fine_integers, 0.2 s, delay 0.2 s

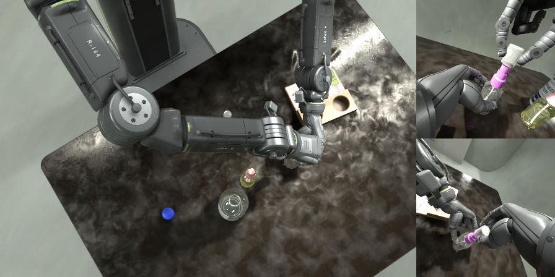R 564 95 148, -1 2 -100, 56 83 1, 15, tips 13 23 104, 20 51 105, 6 51 105, -8 35 47, -18 35 43. L 563 101 54, 22 -84 -50, -96 -26 2, 32, tips 12 -15 105, 20 -60 106, 6 -60 105, -9 -36 47, -18 -35 43. Base. Camera 662 -230 1287, -20 13 -97, 54 84 0
56413,9492,14819,-9181,-29882,-247,1528,1301,2349,10444,2028,5126,10546,553,5149,10536,-829,3528,4711,-1818,3481,4298,56260,10062,5443,18296,-13801,10360,3218,1227,-1539,10452,2012,-6009,10562,600,-6024,10532,-883,-3620,4725,-1824,-3506,4284,0,0,0

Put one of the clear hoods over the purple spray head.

56442,9460,13969,-9161,-29809,-231,78,1465,3740,10047,1894,4410,10349,512,4505,10303,-837,3545,4687,-1774,3406,4359,56260,10047,5404,18294,-13804,10359,1687,1250,-3221,10075,1898,-5174,10374,564,-5300,10322,-900,-3643,4716,-1792,-3507,4280,-8,-19,-1
